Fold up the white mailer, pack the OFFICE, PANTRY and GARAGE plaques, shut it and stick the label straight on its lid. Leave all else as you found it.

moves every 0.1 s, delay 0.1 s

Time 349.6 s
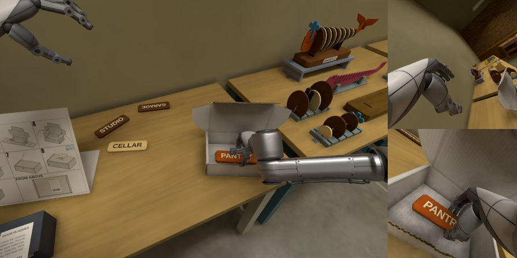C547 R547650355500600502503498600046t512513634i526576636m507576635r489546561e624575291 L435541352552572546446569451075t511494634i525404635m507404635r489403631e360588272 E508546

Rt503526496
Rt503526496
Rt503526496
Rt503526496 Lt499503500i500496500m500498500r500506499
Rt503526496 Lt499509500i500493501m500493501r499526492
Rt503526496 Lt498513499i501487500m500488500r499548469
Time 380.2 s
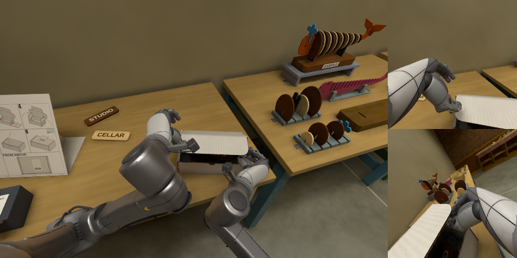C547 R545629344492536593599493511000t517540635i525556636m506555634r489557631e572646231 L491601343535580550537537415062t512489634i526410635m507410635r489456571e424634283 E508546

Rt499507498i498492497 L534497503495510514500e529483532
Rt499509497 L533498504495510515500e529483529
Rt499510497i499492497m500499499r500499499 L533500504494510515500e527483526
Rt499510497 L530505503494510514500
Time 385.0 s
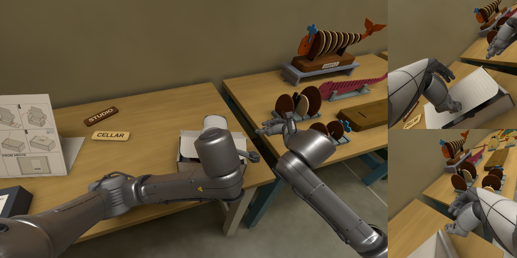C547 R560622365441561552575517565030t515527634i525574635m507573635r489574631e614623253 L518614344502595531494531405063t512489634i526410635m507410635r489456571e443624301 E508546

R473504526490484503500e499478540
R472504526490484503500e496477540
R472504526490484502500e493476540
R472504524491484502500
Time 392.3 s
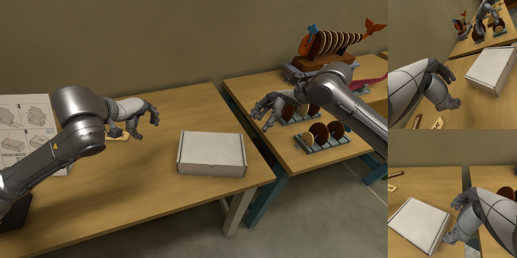C547 R558611362450582473491526596075t511505634i525596635m507597635r488597631e629588278 L461606349512598515445519419049t513481634i526417635m507417635r489457571e377606282 E508546

R528489474513491493500 L451484503503513498500
R528489474513490493500 L453485503503512498500
R529489474513490492500 L461487502503510499500
R529490474514491493500 L473490501502507499500
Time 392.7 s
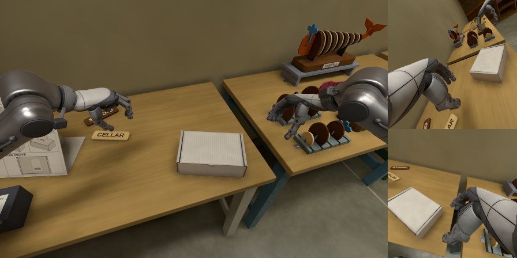C547 R571607352463592485480508598075t511505634i525596635m507597635r488597631e640584264 L441600352518597517431525432048t513481634i526417635m507417635r489457571e360590267 E508546

R529490474514491493500 L486495500
R529490474513491493500 L496498500500501500500
R529490474513490493500
R529491474513490493500
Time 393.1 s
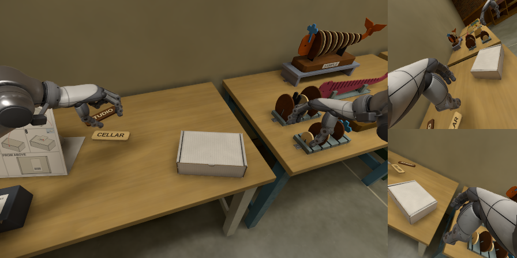C547 R583603342475597500467491594075t511505634i525596635m507597635r488597631e649578246 L435598352520597517428526436048t513481634i526417635m507417635r489457571e356585263 E508546

R529490473513491493500
R528490474513491493500
R522492479511493494500
R515495485508495496500
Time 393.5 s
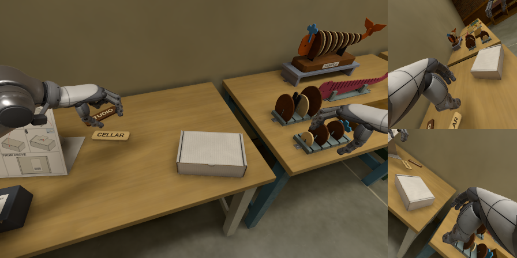C547 R596599332484597517452477585075t511505634i525596635m507597635r488597631e655568226 L435598352520597517428526435048t513481634i526417635m507417635r489457571e356585263 E508546

R508498492503497498500
R503499497
hold
R500499499500500500500
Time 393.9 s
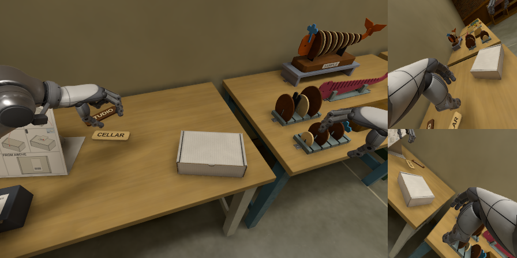C547 R599598329486597521449474582075t511505634i525596635m507597635r488597631e655563218 L435598353520597517428526435048t513481634i526417635m507417635r489457571e356585263 E508546

hold
hold
R500500498 L499499498
R500500498 L499499498
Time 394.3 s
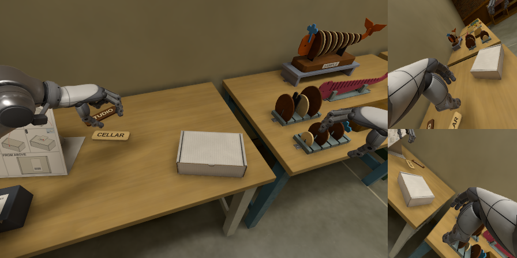C547 R599598329486597522449474582075t511505634i525596635m507597635r488597631e655563218 L435598352520597517428526435048t513481634i526417635m507417635r489457571e356585263 E508546

hold
hold
B500500501
B501499511
B503499526
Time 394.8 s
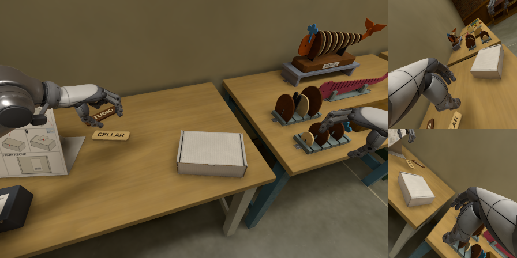C547 R599598329486597521449474582075t511505634i525596635m507597635r488597631e655563218 L435598352519597517428526435048t513481634i526417635m507417635r489457571e356585263 E508546

B505499537
B505499535
B503499521
hold
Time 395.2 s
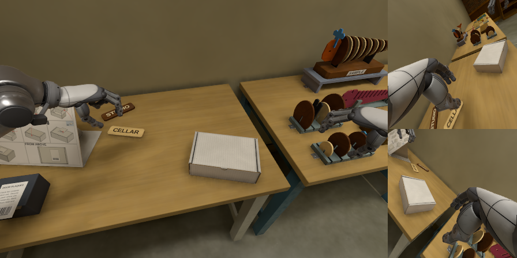C547 R599598329486597521449474582075t511505634i525596635m507597635r488597631e656563216 L435598352520597517428526435048t513481634i526417635m507417635r489457571e356585264 E508546

hold
hold
hold
hold
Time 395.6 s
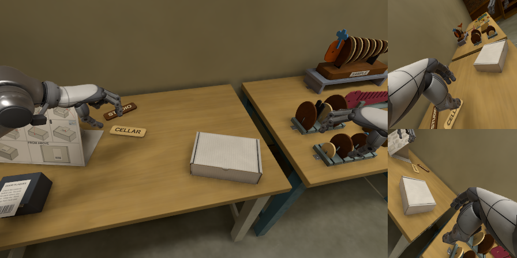C547 R599598329486597522449474582075t511505634i525596635m507597635r488597631e655563218 L435598352519597517428526435048t513481634i526417635m507417635r489457571e355585263 E508546

hold
hold
hold
E504500
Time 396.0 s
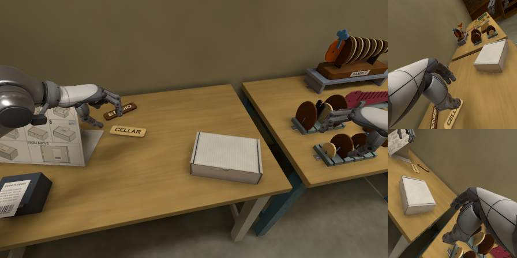C547 R599598329486597521449474582075t511505634i525596635m507597635r488597631e655563218 L435598352520597517428526435048t513481634i526417635m507417635r489457571e356585263 E508546

E523502
E554504
E588507
E612509
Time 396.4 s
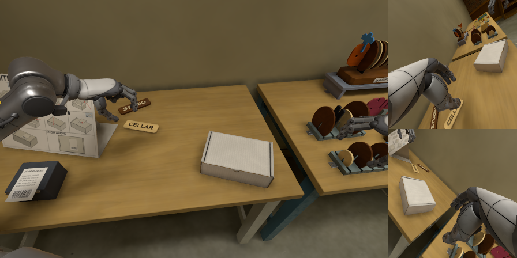C547 R611598316489597523459474588075t511505634i525596635m507597635r488597631e653562199 L452598359521597514421526445048t513481634i526417635m507417635r489457571e362585281 E515547

E620510
E609509
E580507
hold
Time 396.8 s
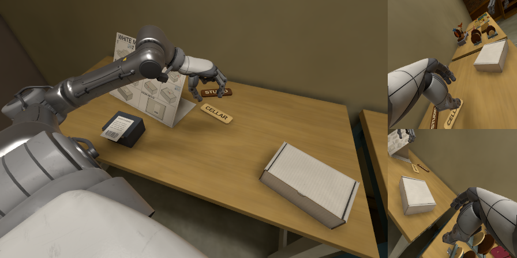C550 R641597255501597526505474597075t511505634i525596635m507597635r488597631e624562131 L520597367526597503404526488048t513481634i526417635m507417635r489457571e404584339 E543549

hold
hold
hold
hold
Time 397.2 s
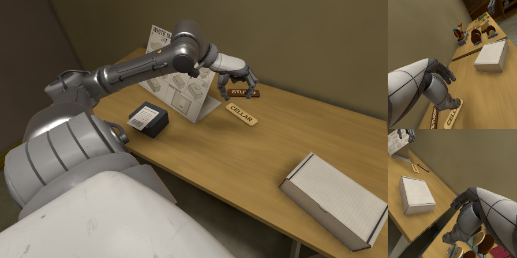C550 R643597239503597525515474595075t511505634i525596635m507597635r488597631e613561119 L535596364526597500403526498048t513481634i526417635m507417635r489457571e417584349 E549549

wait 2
L488500501501498499500
L475500504502495497500
L459501506504492495500
L449502508505490494500
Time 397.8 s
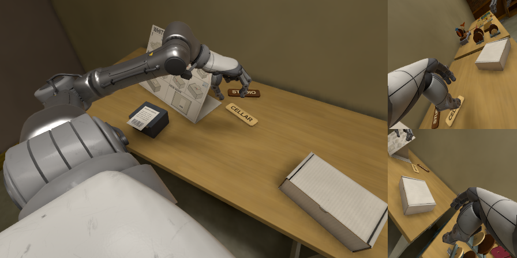C550 R643597239503597526515474595075t511505634i525596635m507597635r488597631e613561118 L528597366529596503404529494048t513481634i526417635m507417635r489457571e411584345 E549549

L445503509505489494500e460518449
L445503510505489494500e465520445
L446504510505489494500e469518443
L446503509505489494500e474515443
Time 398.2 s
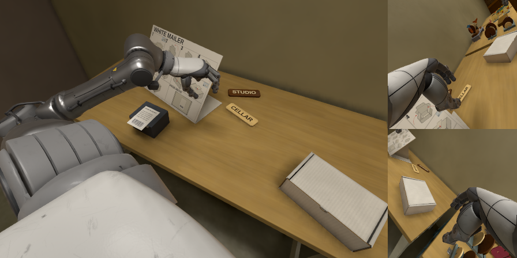C550 R644597240503597526515474595075t511505634i525596635m507597635r488597631e613561119 L506598371537592515410539482048t513481634i526417635m507417635r489457571e394591324 E549549

L445503509505489494500
L445504509506489494500
L446508503506489494500
L447512496505488494500
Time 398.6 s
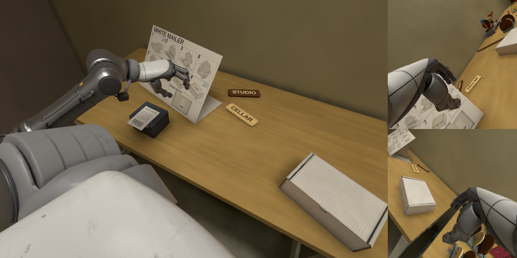C550 R644597240503597526515474595075t511505634i525596635m507597635r488597631e613562119 L483599375542586529418549472048t513481634i526417635m507417635r489457571e384597300 E549549

L451517486505488493500
L455522477505489493500e504515423
L456524473505489494500
L458524472505489494500
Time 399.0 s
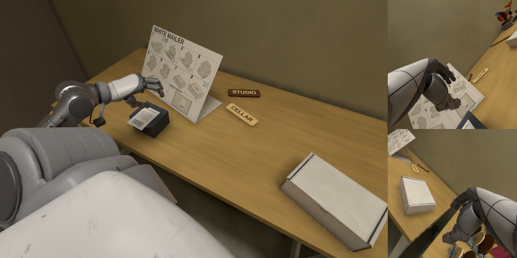C550 R644596240503597525515474595075t511505634i525596635m507597635r488597631e614561119 L463607369544579542429560463048t513481634i526417635m507417635r489457571e383602269 E549549

L458525472505489494500
L458525473505489494500e526504436
L458525474505489494500e535510443
L460526476504490494500
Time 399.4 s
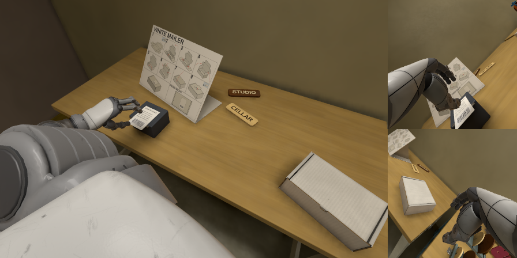C550 R644596240503597526515474595075t511505634i525596635m507597635r488597631e614561119 L445617358543571556442569457048t513481634i526417635m507417635r489457571e391604239 E549549

L470532487504492494500
L483536501503493495500
L497532512
L506522516
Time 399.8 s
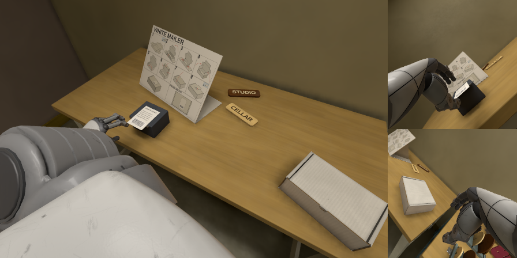C550 R644597240503597526515474595075t511505634i525596635m507597635r488597631e614562120 L434630354541564565453576455048t513481634i526417635m507417635r489457571e407613226 E549549

L505511512
hold
L500500500
hold
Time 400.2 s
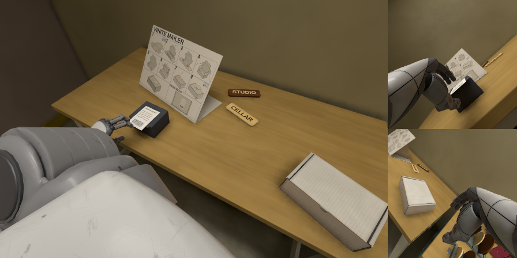C550 R644597240503597526515474595075t511505634i525596635m507597635r488597631e614562119 L436634358541564565453575455048t513481634i526417635m507417635r489457571e409616230 E549549

L500501501t500499500i500501500m500501500
L505505511t501495500i500505500m500505500
L511508521
L513507523i500505500m500505500
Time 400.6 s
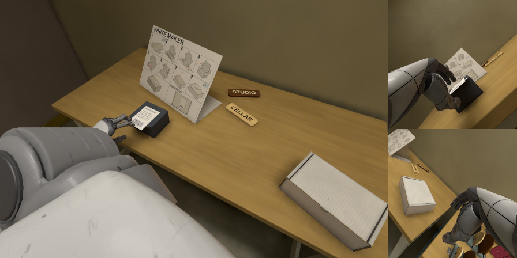C550 R644597240503597526515474595075t511505634i525596635m507597635r488597631e614562120 L438635361541565565453575455042t514478634i526421635m507420635r489457571e408617232 E549549

L511504520t501497500i500505500m500505500
L507501514t500497500i500505500m500505500
L504500508t500497500i500505500m500505500e497501507
L502499503t501497500i500505500m500505500e498499503
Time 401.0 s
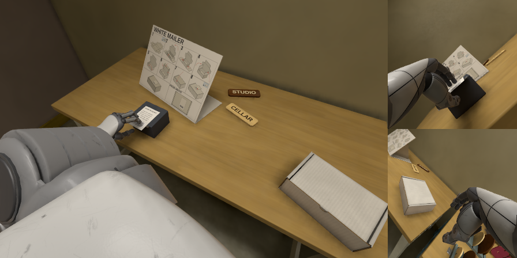C550 R644597240503597526515474595075t511505634i525596635m507597635r488597631e614561119 L442637368541565565453575455032t514475634i526427635m507426635r489457571e407620239 E549549

Lt501496500i500505500m500505500e499499500
Li500505500m500505500
Lt501496500i500505500m500505500
Lt501496500i500505500m500505500
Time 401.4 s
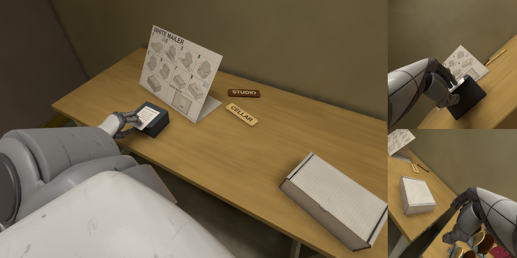C550 R644597240503597526515474595075t511505634i525596635m507597635r488597631e614562119 L443637369540565565453575454022t515471634i526433635m507432635r489457571e407620240 E549549

Li500505500m500505500
Lt501496500i500505500m500505500
Li500500499m500505500
Lt501496500i500499499m500501500
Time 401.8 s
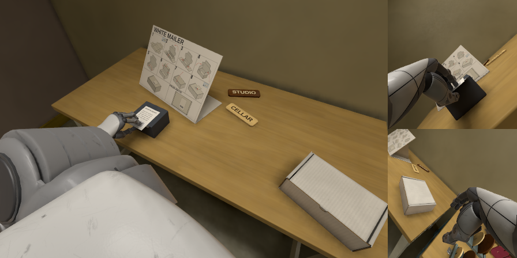C550 R644597240503597526515474595075t511505634i525596635m507597635r488597631e614562119 L443637369540564565453575455012t516466634i526437636m507438636r489457571e407620240 E549549

Lt501496500m500500499
hold
Lt501497500
Lt500497500
Lt500497500
Lt501497500
